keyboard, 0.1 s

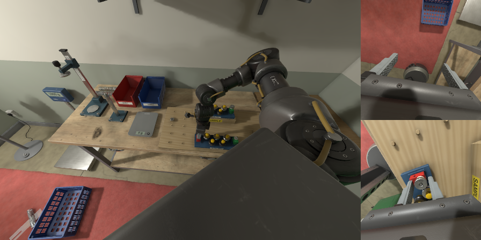R 110 621 396, 0 100 0, 22 0 98, 37. L -865 486 -126, -1 100 1, 9 -1 100, 110. Base. Head -32 52. Camera 701, -1 78 63, 100 1 0

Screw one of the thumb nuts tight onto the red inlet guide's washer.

R> q12
